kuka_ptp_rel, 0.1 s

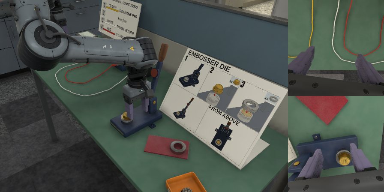R joints -15 43 0 94 -72 -46 -16, 291 -427 101, 1 0 -100, -99 -10 -1, 62. L joints -28 -1 2 127 42 -97 134, 260 294 195, 7 -7 -99, -3 -100 7, 94. Torso joints 652. Base. Camera -87 -1030 655, 46 69 -56, 83 -56 0

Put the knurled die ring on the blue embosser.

R: PTP_REL {A1 2.12, A2 1.79, A3 -1.53, A4 -3.46, A5 1.12, A6 2.39, A7 -8.67}
R: GRIP(67.1)
L: PTP_REL {A1 0.08, A2 -0.21, A3 0.05, A4 -0.23, A5 0.01, A6 0.21, A7 -0.17}
SET_torso({t1 1.2})
